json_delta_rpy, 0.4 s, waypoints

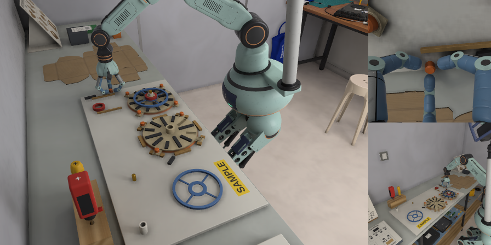R 564 -124 18, 0 0 -100, 87 -49 0, 27, tips 0 -22 132, 19 11 132, -18 10 133. Base. Camera 603 1040 678, -25 -76 -60, -95 32 0

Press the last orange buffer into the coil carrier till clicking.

{"arm": {"position": {"x": 0.1, "y": 0.0, "z": -1.1}, "rotation": {"roll": 0.0, "pitch": -0.1, "yaw": 0.0}, "grip": 0.13, "thumb": {"thumb_x": 0.0, "thumb_y": 5.0, "thumb_z": 0.0}, "index": {"index_x": -4.0, "index_y": -2.0, "index_z": 0.0}, "middle": {"middle_x": 4.0, "middle_y": -3.0, "middle_z": 0.0}}, "base": {"forward": -0.1, "left": 0.1, "turn_left": 0.0}}
